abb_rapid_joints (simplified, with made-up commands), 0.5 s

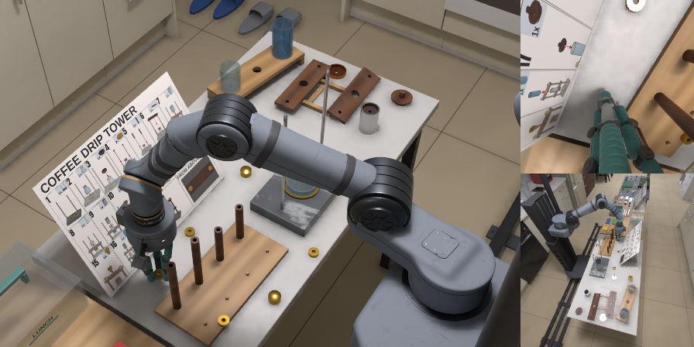R joints 9 -32 60 85 -11 41 34, 613 143 38, 0 0 -100, -38 -93 0, 22. Torso joints 770. Base. Camera -71 779 1369, 37 -56 -74, -83 -56 0
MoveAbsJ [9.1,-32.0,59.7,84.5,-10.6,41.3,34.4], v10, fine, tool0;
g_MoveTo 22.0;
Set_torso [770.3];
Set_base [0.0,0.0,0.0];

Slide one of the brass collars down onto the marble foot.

MoveAbsJ [10.1,-33.3,52.9,89.4,-11.3,43.5,34.1], v80, fine, tool0;
g_MoveTo 17.9;
